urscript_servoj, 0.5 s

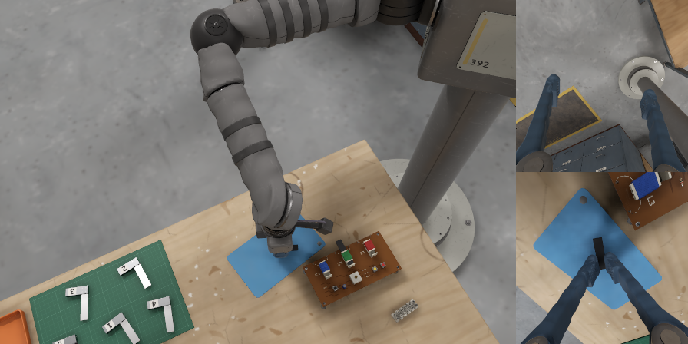R joints 97 60 -113 102 -115 86 -94, 507 -356 879, 0 0 -100, 94 35 0, 9. L joints 107 -10 77 108 26 123 36, 351 531 1147, 0 0 -100, 0 -100 0, 124. Camera 816 -235 1925, -41 -19 -89, -30 95 -7
servoj([1.6928, 1.0453, -1.9768, 1.7873, -2.0135, 1.4985, -1.6366]) # right
rq_move(236) # right
servoj([1.8725, -0.1807, 1.3449, 1.8855, 0.4491, 2.1534, 0.6235]) # left
rq_move(0) # left

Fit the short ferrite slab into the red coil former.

servoj([1.6722, 1.0679, -1.9241, 1.9756, -2.0937, 1.5587, -1.0807]) # right
rq_move(255) # right
